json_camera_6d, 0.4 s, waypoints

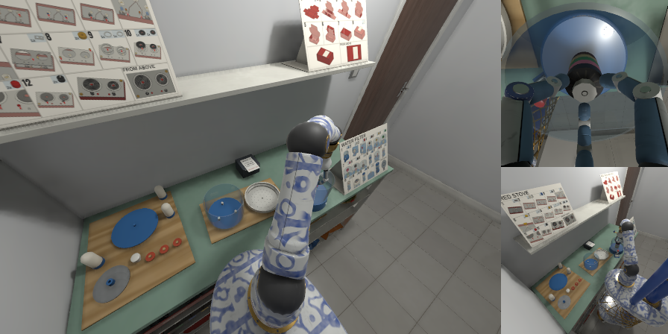R 321 53 831, 1 72 69, 99 6 -8, 45, tips 0 -30 146, 27 15 146, -27 15 147. Base. Camera 1624, 0 -73 -69
{"arm": {"position": [0.321, 0.053, 0.831], "rotation": [0.101, -0.688, 0.719, 0.995, 0.063, -0.080], "gripper": 0.045, "thumb": [0.000, -0.030, 0.146], "index": [0.027, 0.015, 0.146], "middle": [-0.027, 0.015, 0.147]}, "base": [0.000, 0.000, 0.000]}

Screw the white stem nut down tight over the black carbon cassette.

{"arm": {"position": [0.322, 0.053, 0.831], "rotation": [-0.705, -0.486, 0.516, 0.709, -0.493, 0.504], "gripper": 0.046, "thumb": [0.000, -0.030, 0.147], "index": [0.027, 0.016, 0.146], "middle": [-0.028, 0.015, 0.147]}, "base": [0.000, 0.000, 0.000]}
